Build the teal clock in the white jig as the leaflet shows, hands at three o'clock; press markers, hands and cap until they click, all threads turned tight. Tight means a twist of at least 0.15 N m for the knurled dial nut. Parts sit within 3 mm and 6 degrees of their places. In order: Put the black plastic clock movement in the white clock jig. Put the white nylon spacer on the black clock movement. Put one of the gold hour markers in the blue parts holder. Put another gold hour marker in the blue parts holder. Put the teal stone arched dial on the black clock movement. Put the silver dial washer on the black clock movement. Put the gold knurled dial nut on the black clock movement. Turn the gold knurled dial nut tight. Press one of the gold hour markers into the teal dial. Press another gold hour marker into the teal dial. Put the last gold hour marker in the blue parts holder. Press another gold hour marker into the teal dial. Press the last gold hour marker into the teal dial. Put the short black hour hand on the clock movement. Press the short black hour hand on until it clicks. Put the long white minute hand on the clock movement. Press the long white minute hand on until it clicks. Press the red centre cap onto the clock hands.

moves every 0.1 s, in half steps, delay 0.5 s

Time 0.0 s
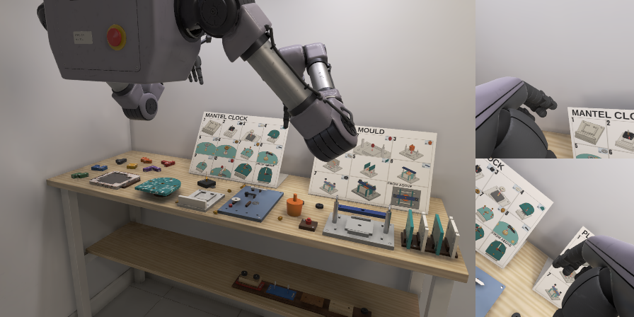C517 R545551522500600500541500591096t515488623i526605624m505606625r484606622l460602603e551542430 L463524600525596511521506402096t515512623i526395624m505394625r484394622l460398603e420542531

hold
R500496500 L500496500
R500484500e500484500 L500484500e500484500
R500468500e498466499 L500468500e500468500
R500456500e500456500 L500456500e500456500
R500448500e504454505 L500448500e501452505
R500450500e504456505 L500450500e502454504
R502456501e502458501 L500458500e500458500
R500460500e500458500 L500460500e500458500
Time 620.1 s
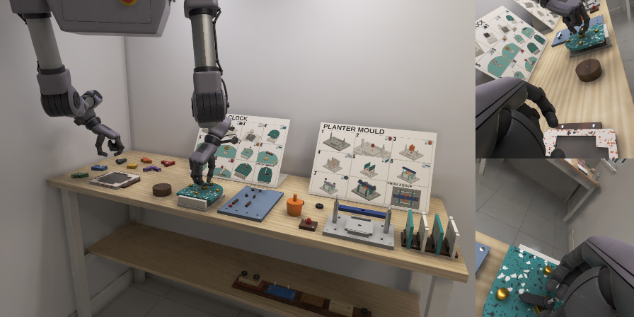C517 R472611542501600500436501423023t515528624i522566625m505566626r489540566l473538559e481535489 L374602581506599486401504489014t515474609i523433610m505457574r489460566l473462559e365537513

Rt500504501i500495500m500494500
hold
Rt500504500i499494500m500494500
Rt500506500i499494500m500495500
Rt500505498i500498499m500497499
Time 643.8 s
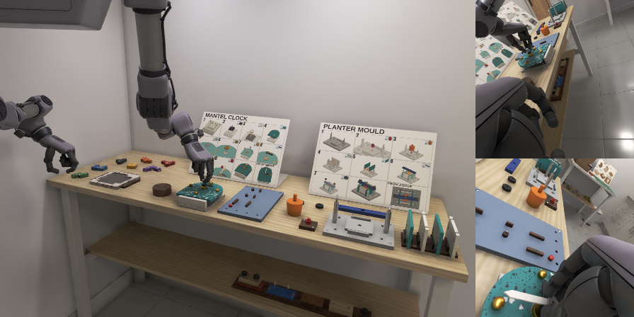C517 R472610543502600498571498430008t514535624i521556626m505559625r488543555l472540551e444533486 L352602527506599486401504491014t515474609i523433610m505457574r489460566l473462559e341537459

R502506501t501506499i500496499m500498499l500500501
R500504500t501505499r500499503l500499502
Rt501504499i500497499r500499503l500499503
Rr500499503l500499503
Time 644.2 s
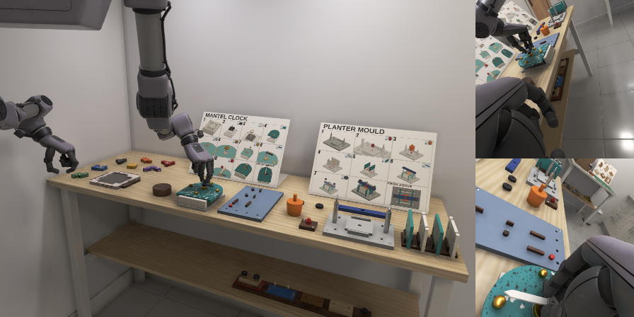C517 R472610542502600499571498430008t514535624i521556626m505559625r488543555l472540551e444533486 L352602527506599486401504491014t515474609i523433610m505457574r489460566l473462559e341537459

Rt501503499i500498499m500499499
Rt500501500i500499500m500499500r500500499l500500499
Rt499500500i500501500m500501500
Rt500499500
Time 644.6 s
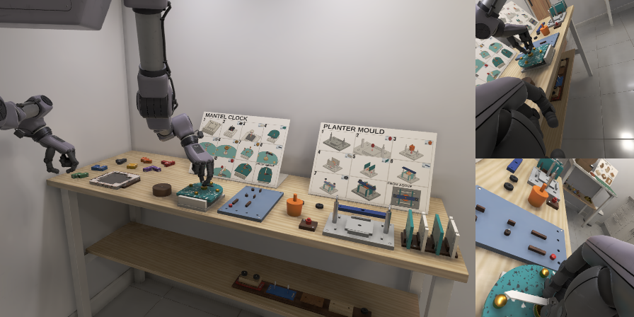C517 R472611543502600499572498431009t514534625i521556626m505560625r488542558l472539553e444532486 L352602527506599486401504491014t515474609i523433610m505457574r489460566l473462559e341537459

Ri500501500m500501500
Rt500499500i500501500m500501500
Rt500497500i500503500m500503500
Rt500494500i501508500m500507500r500499502l500500502
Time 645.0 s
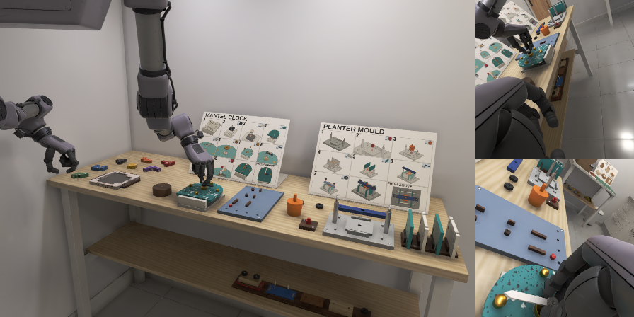C517 R472611543502600499572498431010t514533625i521557626m505560625r488542558l473539553e444532486 L352602527506599486401504491014t515474609i523433610m505457574r489460566l473462559e341537459

Rt501495500i501508500m500506500r500499505l500499504
Rm500503500r500499506l500499505
Rm500499500r500499505l500499504
Rl500499503
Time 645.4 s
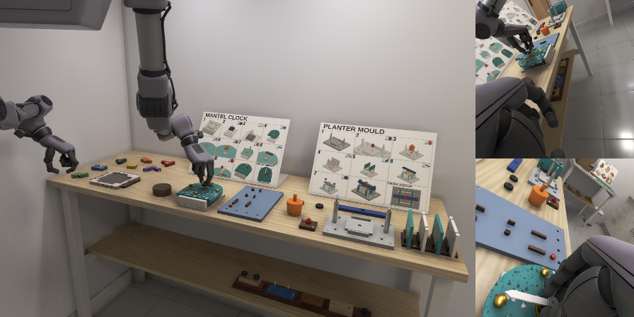C517 R472611543502600499572498431013t514532625i521558626m505562625r488542558l473539553e444532487 L352602527506599486401504491014t515474609i523433610m505457574r489460566l473462559e341537459

Rm500499500r500500502
Rt500501500l500500501
Rr500500501
hold
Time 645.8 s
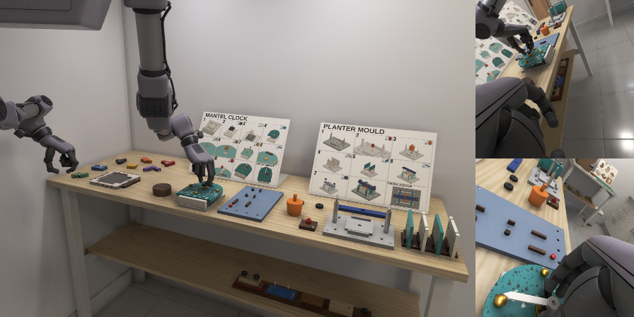C517 R472611543502600499572498431024t515527625i522566626m505567625r489540564l473538557e444532487 L352602527506599486401504491014t515474609i523433610m505457574r489460566l473462559e341537459

hold
R500494500502500501500
R498486499
R498484499502500501500
R497486501502500504500
R498492499
hold
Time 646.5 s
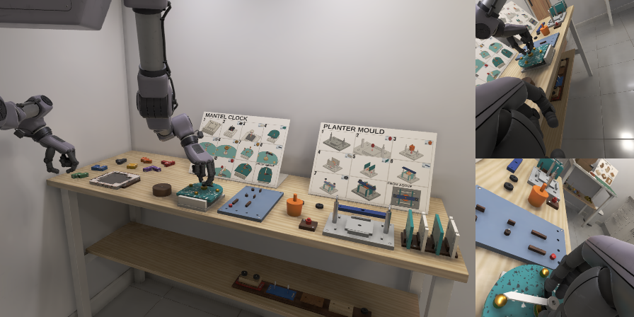C517 R472610543501600499572498431023t515528625i522566626m505566625r489540566l473538559e444533486 L352602527506599486401504491014t515474609i523433610m505457574r489460566l473462559e341537459

R500500500
Rt500503500i500496500m500498500
Rt500506500i499493500m500495500
Rt500506500m500495500
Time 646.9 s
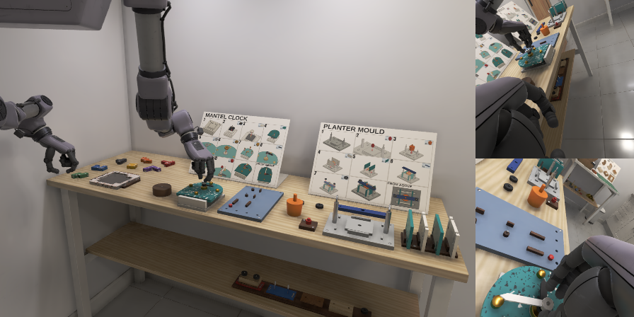C517 R471607543500600500572501431023t515528625i522566626m505566625r489540566l473538559e444534484 L352602527506599486401504491014t515474609i523433610m505457574r489460566l473462559e341537459

Rt500506500i499493500m500495500
Rt500506500i499493500m500495500
Rt500506500i499493500m500495500
Rt500506500i499494499m500494500
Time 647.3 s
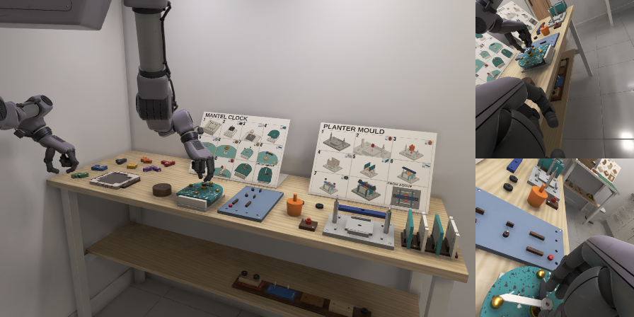C517 R471607542500600500572500431018t515531625i522563626m505564625r489540566l473538559e444534484 L352602527506599486401504491014t515474609i523433610m505457574r489460566l473462559e341537459

Rt500505500m500494500
Rt500503499m500497500
R498504499t501512495i499493497m500496497r500500499l500500499
R498508499t503524489i499487494m500491494r500500497l500500498
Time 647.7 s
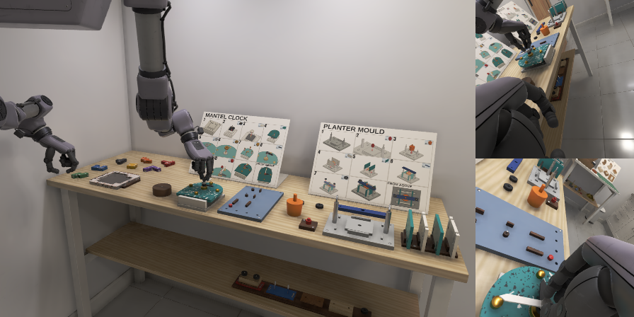C517 R471607542500600500572500431003t515538625i521555626m505557626r489540566l473538559e444534484 L352602527506599486401504491014t515474609i523433610m505457574r489460566l473462559e341537459

R499508497t504529486i499484493m500489493l500500497
R499506497t503520492i499488496m500494497r500500497
Rt502511496i499491497m500498499r500500497l500500498
R499506497t502505498i499494498m500501500l500500498
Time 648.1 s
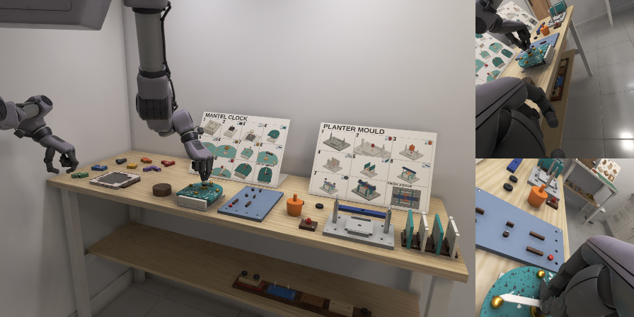C517 R471608542500600500572500431000t515542624i521552626m505552625r489540566l473538559e444533484 L352602527506599486401504491014t515474609i523433610m505457574r489460566l473462559e341537459

Rt502506498r500501498l500501498
Rr500501500l500501500
Rm500499500
R498508499i500496498r500500502l500500502
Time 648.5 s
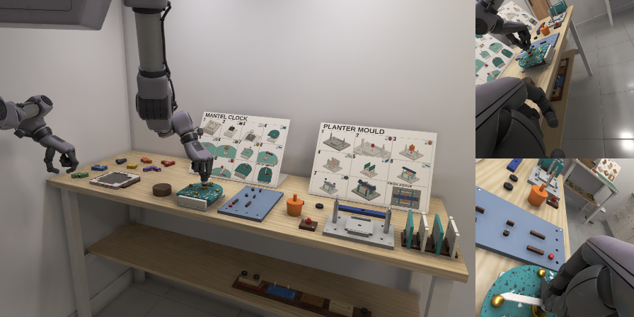C517 R471608542500600500572500431000t514543624i521551626m505551624r489540561l473538556e444533484 L352602527506599486401504491014t515474609i523433610m505457574r489460566l473462559e341537459

Ri500494498
hold
hold
hold
R498510496
